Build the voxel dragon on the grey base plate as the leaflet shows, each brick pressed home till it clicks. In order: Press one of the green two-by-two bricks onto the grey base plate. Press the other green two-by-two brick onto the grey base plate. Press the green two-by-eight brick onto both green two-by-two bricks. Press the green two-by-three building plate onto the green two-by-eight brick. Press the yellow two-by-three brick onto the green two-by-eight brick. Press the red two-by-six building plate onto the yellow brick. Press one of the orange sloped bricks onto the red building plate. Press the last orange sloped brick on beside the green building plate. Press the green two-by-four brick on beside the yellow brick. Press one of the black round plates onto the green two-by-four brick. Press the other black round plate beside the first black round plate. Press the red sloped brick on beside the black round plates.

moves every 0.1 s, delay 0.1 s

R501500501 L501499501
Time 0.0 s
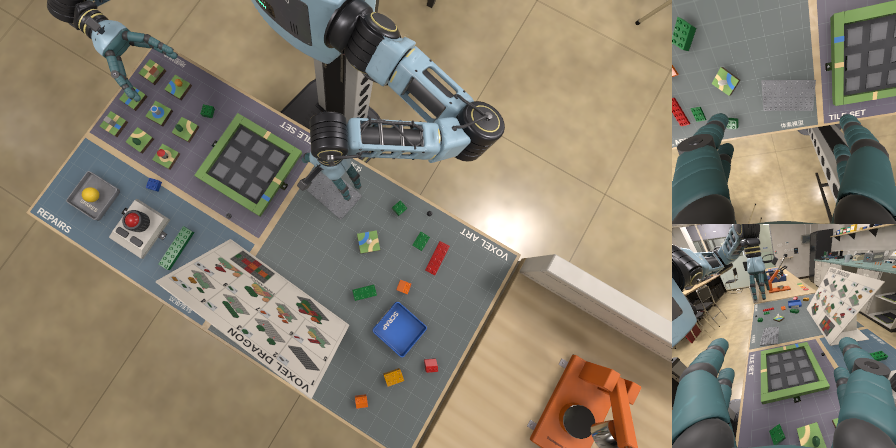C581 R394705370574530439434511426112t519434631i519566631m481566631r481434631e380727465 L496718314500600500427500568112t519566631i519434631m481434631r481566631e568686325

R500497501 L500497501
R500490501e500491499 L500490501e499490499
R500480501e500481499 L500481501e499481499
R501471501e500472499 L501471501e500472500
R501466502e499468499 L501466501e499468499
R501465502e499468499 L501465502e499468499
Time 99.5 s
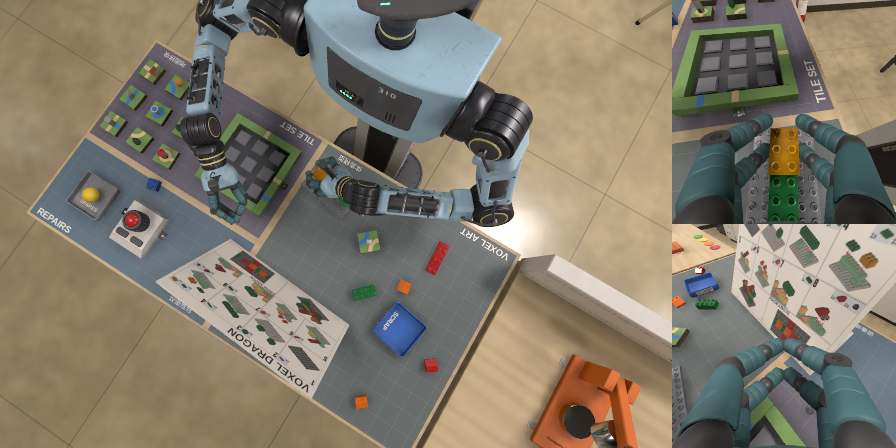C581 R435738293520559422403500475000t519493630i519506630m481506630r481493630e430712412 L486761326446570548567500575026t519521631i519479631m481479631r481521631e592729297

L500500502t500504500m500514493r500486493
L500500501m500513494r500487494
Lm500511495r500489495
Lm500509496r500491496
Lm500507497r500492497
Lm500505498r500494498
Rm500497499 Lm500504499r500495499
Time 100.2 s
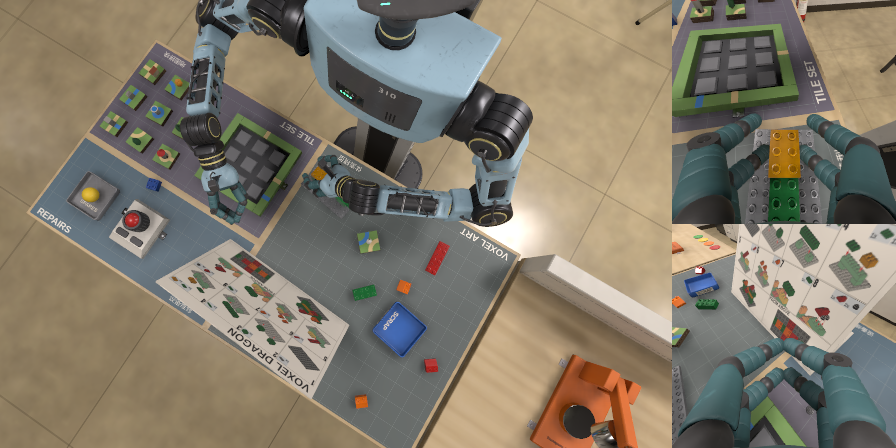C581 R435738293520559422403500475000t519493630i519506630m481506630r481493630e430712412 L486762327446570548567500575046t519531631i519469631m481479629r481522629e592729297

Lm500502500r500497500
Lm500501500r500499500
Lm500499501r500500501
Lm500497501r500501501
Lm500496501r500503501
Lm500495501r500504501
Ri500497498 Lm500494501r500506501
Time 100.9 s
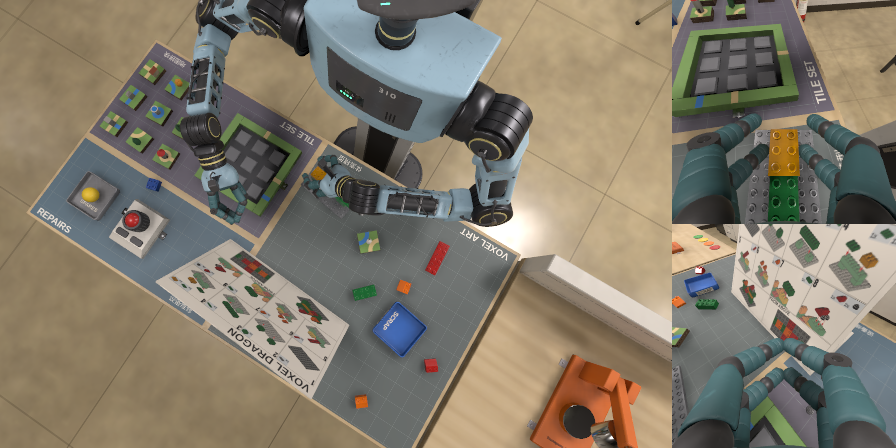C581 R435738293520559422403500475000t519493630i519506630m481506631r481493630e430712412 L486762327446570548567500575046t519531631i519469631m481475630r481524630e592729297

Lm500495501r500506501
hold
Ri500497499
hold
Lm500499500
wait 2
Lt500502501i500498501m500498501r500502501
Lt500510502i500490502m500489502r500511502
Lt500522502i500477502m500477502r500523502
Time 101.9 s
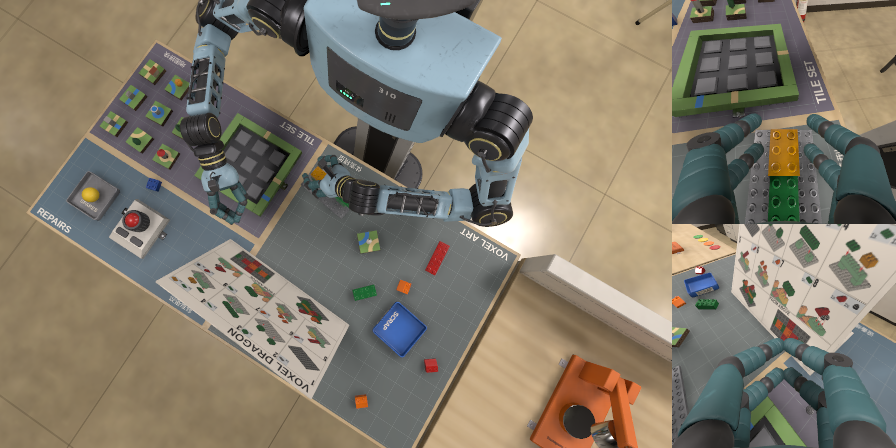C581 R435738293520559422403500475000t519493630i519507630m481506631r481493630e430712412 L486762327446570548567500575047t519531631i519469631m481469631r481531631e592729297

Lt500527500i500470500m500470500r500530500
Lt500524498i500473498m500473498r500527498
Ri500496499 Lt500516497
hold
hold
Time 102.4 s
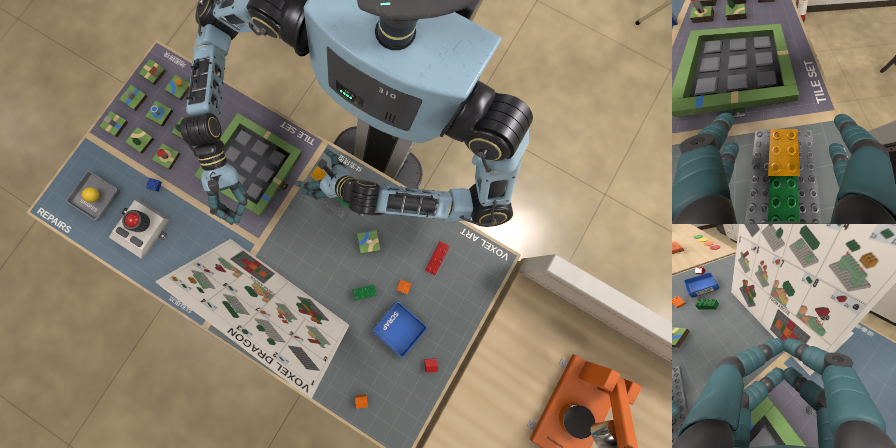C581 R435738293520559422403500475000t519493630i519507630m481506631r481493630e430712412 L486762327446570548567500575109t519563632i519437632m481437632r481563632e592729297

Lt500501500
L503495499500501500500t500487501i500511500m500512500r500489500
Rr500504499 L507486496499503499500m500512500r500488500
L515479490497507497500t500488500i500511500m500511500
Rm500496498 L525476481495512495500t500490499i500510499m500510499r500490499
L534478474493517494500t500490498i500510500m500511500r500490500
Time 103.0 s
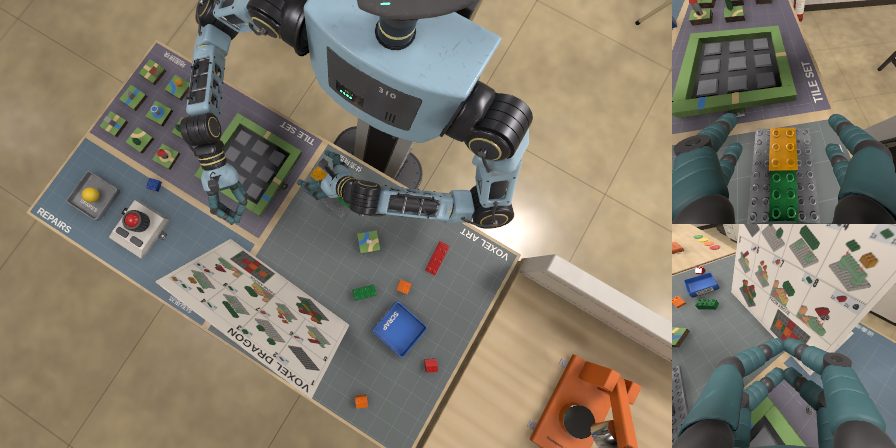C581 R435738293520559422403500475000t519493630i519506631m481506631r481493630e430712412 L488758326448571549569500573093t519553632i519444632m481445632r481555632e592729295

L540482469492520493500t500489492i500510497m500511496r500489497
L544487465491521493500t500486485i500511490m500511489r500489490
L547491463490521493500t500484483i500513486m500515484r500487486
L549493461489521493500t500487486i500516483m500515483r500485483
L551496460488522493500t500491491i500513486m500512487r500487486
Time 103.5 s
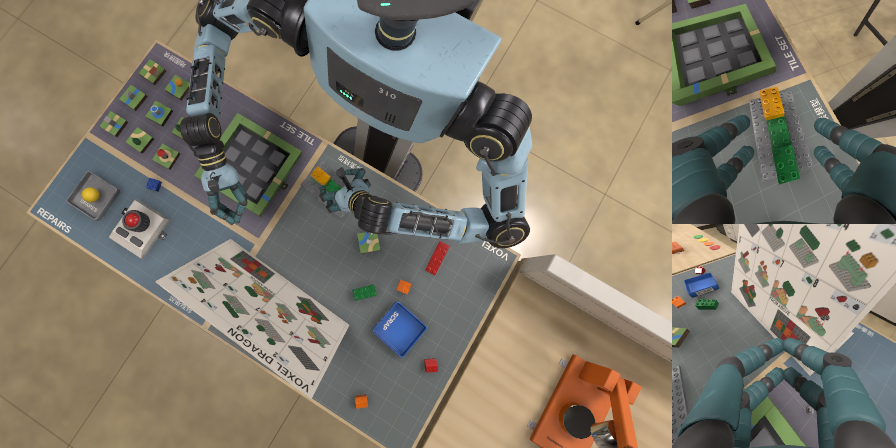C581 R435738293520559422403500475000t519493630i519506631m481506630r481493630e430712412 L503752314467580551584501554058t519534618i519460625m481461623r481540624e596721283

L552497458487522494500t500497497i500510490m500508492r500490490
L552499457487521494500t500499499i500504496m500503497r500496496
L552501456487521495500i500502498m500502498r500498498
L552504456486521496500t500497498i500503499m500503499r500497499
Rr500503498 L552506456486521497500t500499500i500501500m500501500r500499500
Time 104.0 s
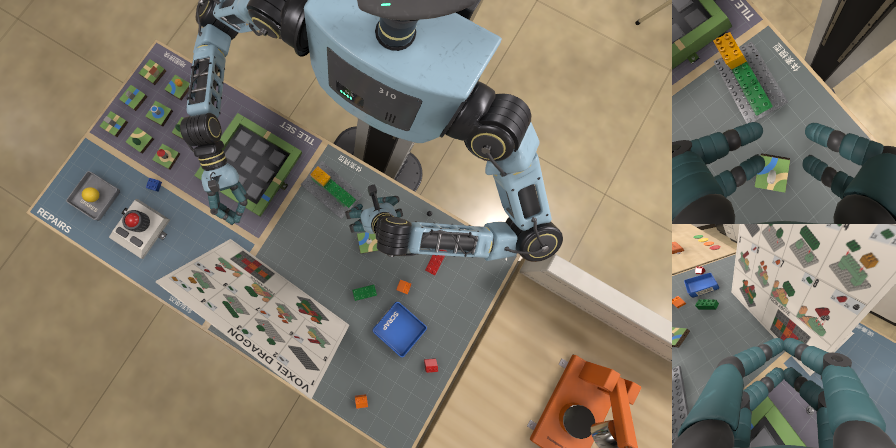C581 R435738293520559422403500475000t519493630i519506631m481506630r481493630e430712412 L523751297487590543596501528036t519526610i519474611m481474611r481526611e607708276

L551508457486521497500t500497498i500505498m500504498r500495498
Ri500497498m500497498 L549510458486521498500t500501500i500499499m500499499r500501499
Rm500497499r500503499 L546513459486521499500t500501500
L543516461486521500500i500498500m500498500r500502500
Rm500497499 L540519463487521500500
